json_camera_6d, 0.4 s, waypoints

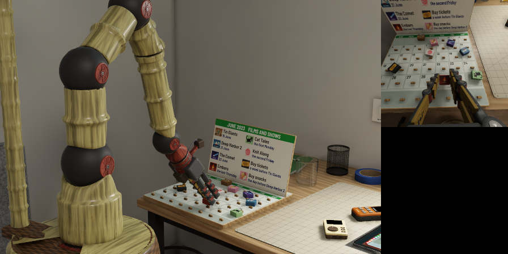R 55 214 2005, 45 63 63, 71 17 -68, 29. Base. Camera 785, -1 -97 -26
{"arm": {"position": [0.055, 0.214, 2.005], "rotation": [0.539, -0.753, 0.377, 0.714, 0.171, -0.678], "gripper": 0.029}, "base": [0.000, 0.000, 0.000]}

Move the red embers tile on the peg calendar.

{"arm": {"position": [0.054, 0.227, 2.008], "rotation": [0.541, -0.753, 0.374, 0.710, 0.172, -0.683], "gripper": 0.020}, "base": [0.000, 0.000, 0.000]}
